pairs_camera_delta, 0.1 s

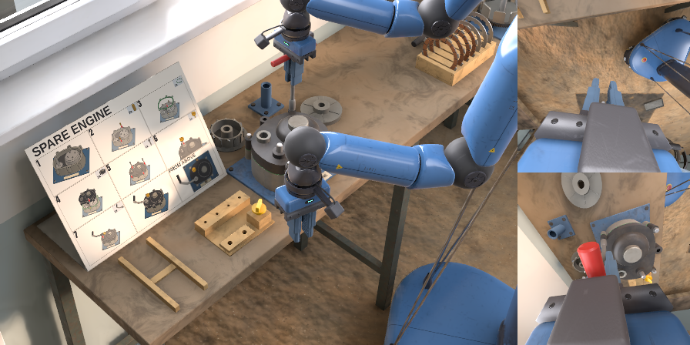R 82 -226 1959, 0 72 69, 63 53 -56, 10. L 83 115 1628, 0 72 69, 88 -33 33, 19. Base. Camera 1402, 0 -72 -70

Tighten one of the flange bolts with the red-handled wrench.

R: position x=+1 y=+0 z=+0 rotation rx=+0.6 ry=+18.7 rz=+18.1 grip=-10 | L: position x=+0 y=+0 z=+0
